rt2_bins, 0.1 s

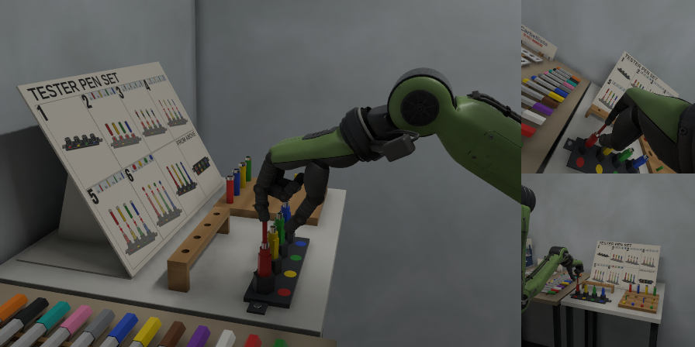R 428 -163 967, 27 -1 -96, 96 -1 27, 9, tips 15 29 125, 15 64 126, 7 43 74, -10 40 66. Camera 269 366 1208, 31 -90 -31, -94 -34 3

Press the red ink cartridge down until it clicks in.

0 128 128 125 128 128 128 230 128 128 128 128 128 128 128 128 128 128 128 128
